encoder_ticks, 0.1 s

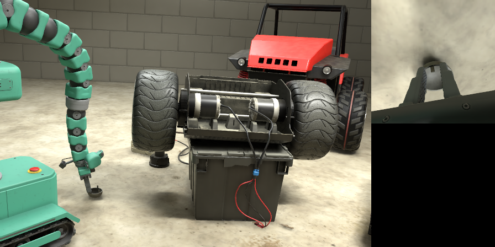R joints 6 37 -9 18 38 -6 0, 489 49 46, 19 -4 -98, 47 88 6, 24. Torso joints 12. Camera -382 -1277 765, 73 64 -25, 67 -74 5
2120,2474,1947,2252,2486,1982,2045,24,12

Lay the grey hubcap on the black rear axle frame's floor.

2029,2474,2001,2252,2344,1985,2179,24,10
